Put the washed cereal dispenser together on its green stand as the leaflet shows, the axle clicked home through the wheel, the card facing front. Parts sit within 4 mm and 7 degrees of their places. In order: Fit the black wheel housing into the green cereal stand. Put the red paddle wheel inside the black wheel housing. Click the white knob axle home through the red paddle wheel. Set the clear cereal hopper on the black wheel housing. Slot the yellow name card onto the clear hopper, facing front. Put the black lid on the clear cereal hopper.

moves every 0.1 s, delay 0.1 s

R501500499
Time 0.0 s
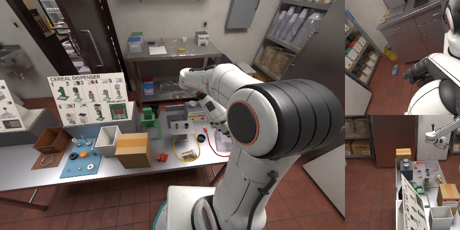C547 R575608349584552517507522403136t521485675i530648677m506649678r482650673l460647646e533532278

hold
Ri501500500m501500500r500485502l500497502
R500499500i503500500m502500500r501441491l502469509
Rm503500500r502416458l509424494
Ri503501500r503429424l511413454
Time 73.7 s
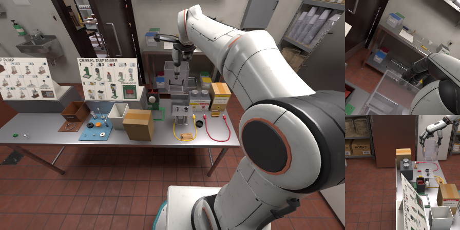C547 R502579411491598515503485599096t521507677i534624678m509624678r486560580l469559572e535530268

R501499499
hold
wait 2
R502499499t502518500r499501499
hold
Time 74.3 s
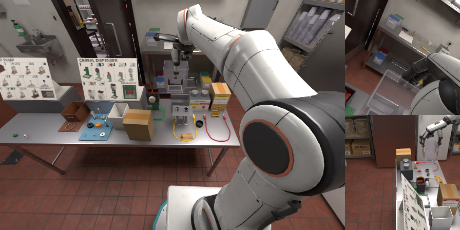C547 R502579411491598516504485599096t521507677i534624678m509624678r486560580l469559572e535530267

hold
R501498498
hold
hold
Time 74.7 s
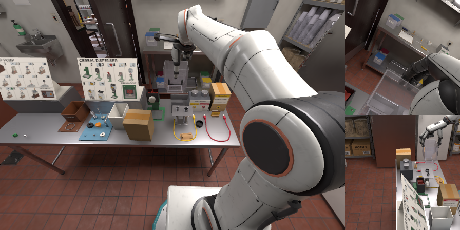C547 R502579411491598516504485599096t522507677i534624678m509624678r485561579l469559572e535530267

B504507500
B511518501
B519531502
B525540502
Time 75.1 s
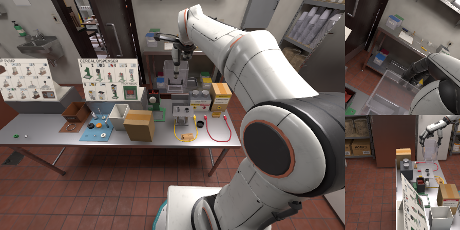C547 R502579411490598516504484599096t522507677i534624678m509624678r485561579l469559572e534530268

B528546502
Rt500519500m500491499 B529549503
B529548503
B526543503
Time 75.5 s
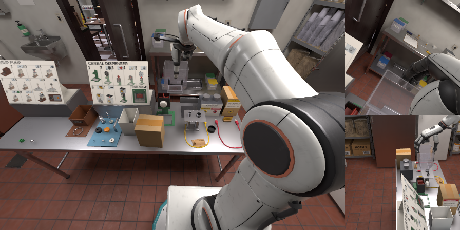C547 R502579411490598516504485599096t522507677i534624678m509624678r485561579l469559572e535530267

B521534502
B514523501
B507511500
hold
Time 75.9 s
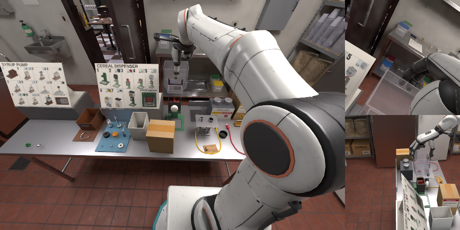C547 R503579411491598515503485599096t522507677i534624678m509624678r485561579l469559572e536530267

hold
hold
hold
hold
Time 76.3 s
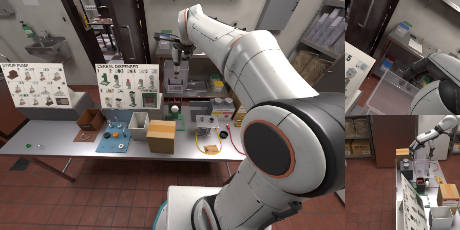C547 R502579411491598516504485599096t522507677i534624678m509624678r485561579l469559572e535530267

hold
R500510498
R500522497
R499528496
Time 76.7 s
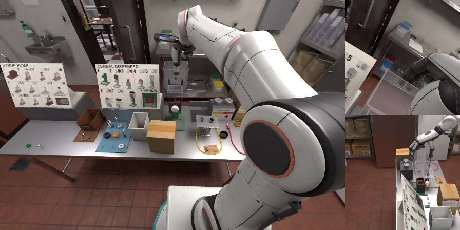C547 R502581411491598516503485599096t522507677i534624678m509624678r485561579l469559572e535530267

R500524495
R500514496
hold
Rt499518500
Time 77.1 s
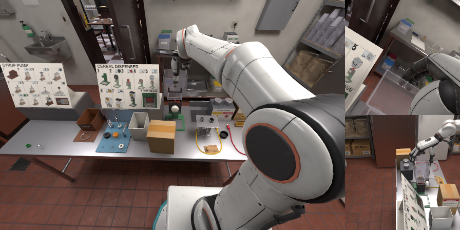C547 R502592410491598516504485599096t522507677i534624678m509624678r485561579l469559572e535530266

hold
R502499498
R505501493503500501500
R507504488506500502500
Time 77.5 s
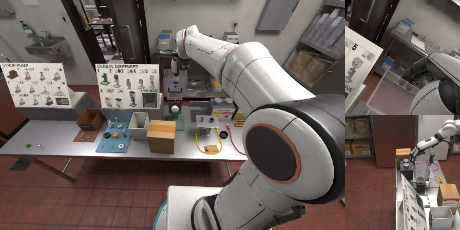C547 R502592410491598516504485599096t521507677i534624678m509624678r485561579l469559572e535530266

R508504485507500503500
R508505486506500502500
R505505492503500501500
R502505497
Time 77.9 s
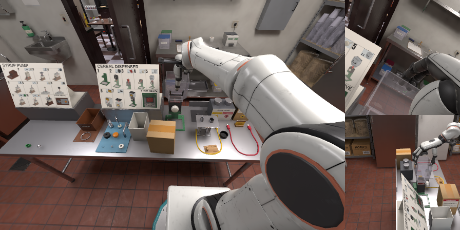C547 R504594405488596525504476597096t520507677i534624678m509624678r485561579l469559572e537529256

R500505500
R500504500t502519500
R499502500
R499501501
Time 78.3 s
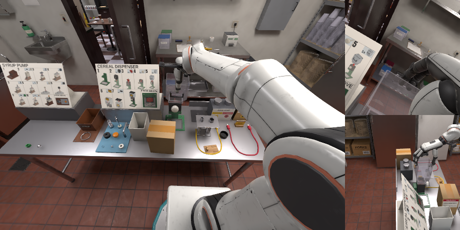C547 R505596405487596525504475597096t520507677i534624678m509624678r485561579l469559572e537529256

R498500503
R497499504499500499500
R497499505497500498500
R496500506496500498500
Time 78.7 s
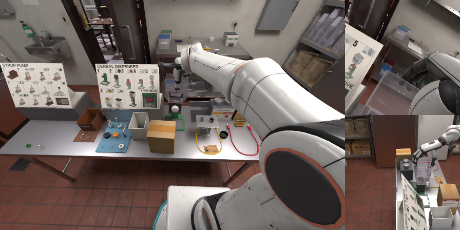C547 R503597406488596524504476597096t521507677i534624678m509624678r485561579l469559572e537529258

R496502506496500497500
R497502505496500497500
R499502503
R501503501499500500500
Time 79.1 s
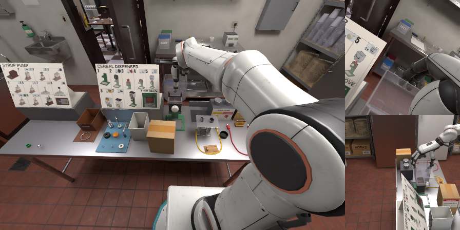C547 R502598409492598517503483598096t521507677i534624678m509624678r485561579l469559572e535529265

R501502499500500500500
R501501499
R501500498
hold
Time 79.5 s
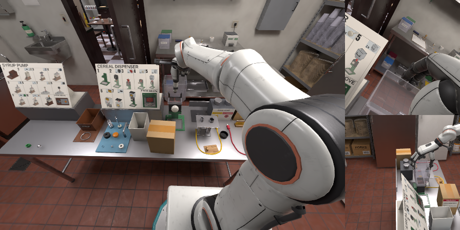C547 R502600409493598516503484599096t521507677i534624678m509624678r485561579l469559572e535530266

R501499499
hold
R501499499t500514500i499494500m500493499
Rt500505500i500498500m500498500
R501498499t500499500i500501500m500501500
R501497499t500499500i500501500m500501500
Rt500498500i500502500m500502500
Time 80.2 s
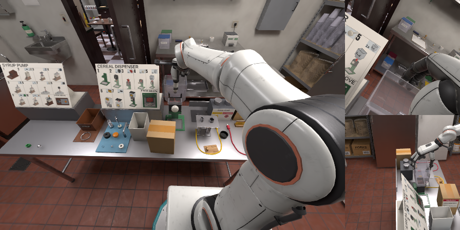C547 R502600409493598516503484599098t521506677i534625678m509625678r485561579l469559572e535530266

R501497499t500498500i500503500m500503500
R501496499t500495500i500506500m500507500r500499502l500499502
R502489498t500494500i500508500m500509500
R503480497r500497508l501497507
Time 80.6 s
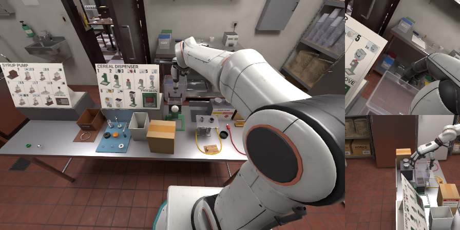C547 R502599409493598516503484599105t521502677i534629678m509629678r485561580l469559573e535530266

R503472495m500503500r500498506l501499505
R503468494l502497505
R503470494r500500503l501498504
R502478494r500500503l501498504
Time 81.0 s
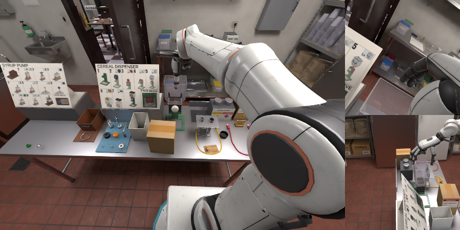C547 R503588407492598517503483599116t521498677i534635678m509635678r486558587l469556579e536529263

R501489496499500500500r500500503
R501495498r500500503l501501502
Rr500500503l500501502
Rr500500503
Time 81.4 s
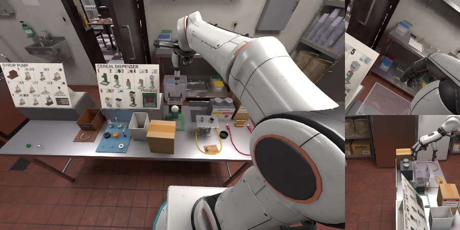C547 R503582406493598516503484599116t521498677i534635678m509635678r486558591l470554583e536529262

hold
Rt500498500i498503500m499492499
Rt500494500i494507500m498462489
Rt500490499i491509499m498434458
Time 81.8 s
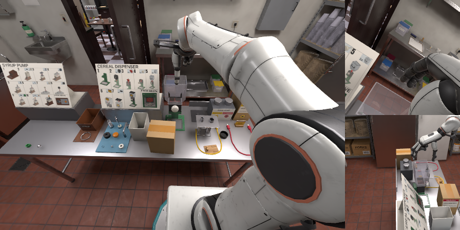C547 R503582406493598516503484599115t521496677i533637678m509630677r486558594l469555584e536529262

Rt500490498i491509498m500440436
Rt501493498i494506498m501468443
Rt500496499m501492471
Rm501499490
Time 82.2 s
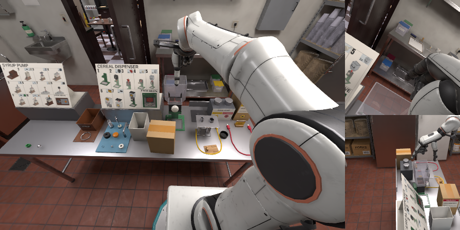C547 R503582406493598516503484599098t521485675i522647676m508562611r486558594l469555584e536529262

hold
hold
hold
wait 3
R509499506502500498500t500511502i499489502
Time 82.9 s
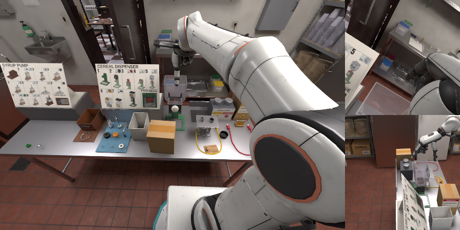C547 R503583406493598516503484599099t521484675i522648676m509562606r486558594l469555584e536529262

R518497514505501496500t500516502i499483502
R529496522507502494500t500517501i499483501
R537494527509502491500t500512500i500488500
R543493531511501490500t500511500i500488500
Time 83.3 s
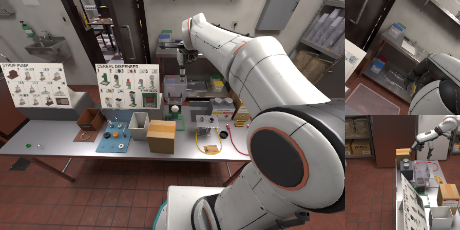C547 R513581414500597523503477597073t521501677i521630678m509562605r486558594l469555584e536529264

R547491532513501488500t500507500i500494500
R549490531513501487500t500506500i500495500
R549490530513500487500t500504500
R550489529513499486500i500495500m500500499r500500499
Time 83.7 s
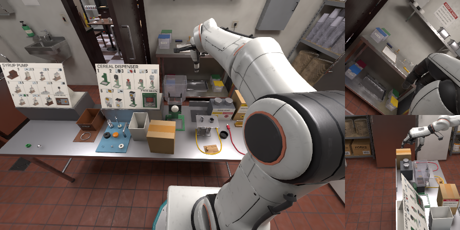C547 R534577429517590539499461592060t521510677i521621678m509562605r486558594l469555585e536530269

R551490527512498484500t500501500i500499500m500499500r500499500
R553490526512496482500t500501500m500500501
R555491524512494482500m500500501
R556495521511491480500
